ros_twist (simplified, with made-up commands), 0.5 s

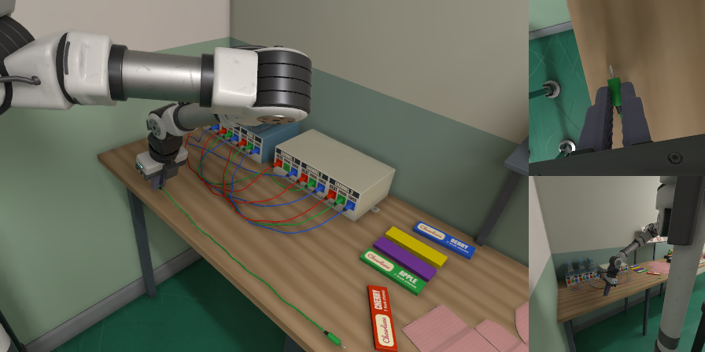R 539 160 41, 1 35 -94, 100 -1 1, 10. Base. Camera 152 -550 631, 61 55 -58, 70 -71 6

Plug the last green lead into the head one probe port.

twist: {linear: {x: 0.101, y: 0.066, z: 0.059}, angular: {x: 0.01, y: 0.01, z: -0.59}}
gripper: {position: 0.000}
cmd_vel: {linear: {x: 0.000, y: 0.000}, angular: {z: 0.000}}
